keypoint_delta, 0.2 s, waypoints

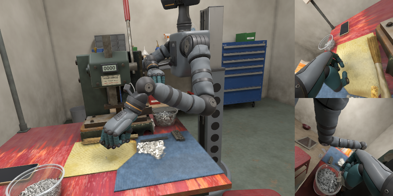R 51 207 798, 6 91 -41, 13 -42 -90, 0, tips 21 44 80, 18 45 124, 6 43 74, -10 40 66, -22 38 60. L -120 313 539, -5 100 6, 86 1 52, 5, tips 18 -33 106, 18 -62 108, 7 -43 74, -10 -40 66, -21 -39 59. Camera 344, -2 27 96, 100 7 0

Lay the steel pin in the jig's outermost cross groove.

R500500500t500500500i500502500m500500500r500500500l500500501 L474502489500500499499500500t500500500i500500500m500500500r500500500l500500500
